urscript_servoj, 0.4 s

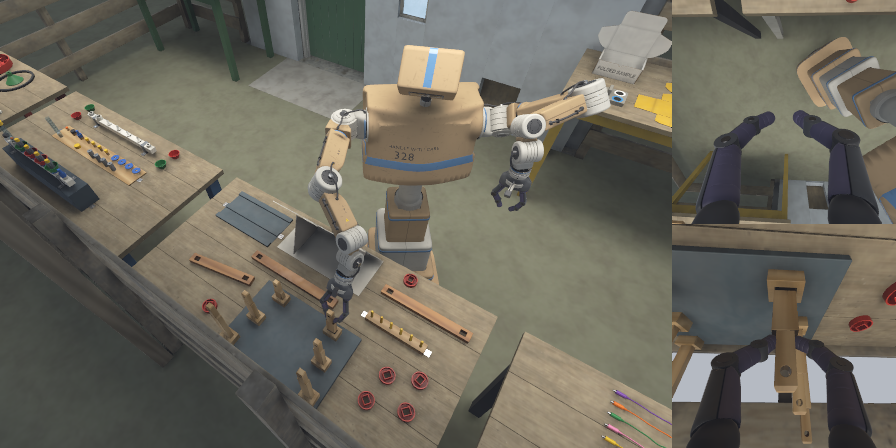R joints 91 18 -117 55 -58 -16 74, 611 -333 996, 46 -28 -84, 55 84 2, 15, tips 0 -15 145, 0 17 146. L joints 144 35 -117 126 -73 37 -127, 308 262 1203, 2 4 -100, -53 -85 -5, 20, tips 0 19 146, 0 -18 147. Torso joints 621. Base. Camera 1152 -265 2200, -61 -4 -79, -1 100 -4
servoj([1.5906, 0.3067, -2.0335, 0.9598, -1.0187, -0.2724, 1.2866]) # right
rq_move(225) # right
set_thumb([0.000, -0.015, 0.145]) # right
set_index([0.000, 0.017, 0.146]) # right
servoj([2.5181, 0.6187, -2.0463, 2.2004, -1.2705, 0.6403, -2.2094]) # left
rq_move(214) # left
set_thumb([0.000, 0.019, 0.146]) # left
set_index([0.000, -0.018, 0.147]) # left
set_torso([0.621])
set_base([0.000, 0.000, 0.0000])

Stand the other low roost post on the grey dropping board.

servoj([1.5683, 0.2996, -2.0367, 0.9416, -0.9989, -0.2782, 1.2809]) # right
rq_move(255) # right
set_thumb([0.000, 0.014, 0.129]) # right
set_index([0.000, -0.029, 0.112]) # right
rq_move(213) # left
set_index([0.000, -0.019, 0.147]) # left
set_base([0.000, 0.000, 0.0001])
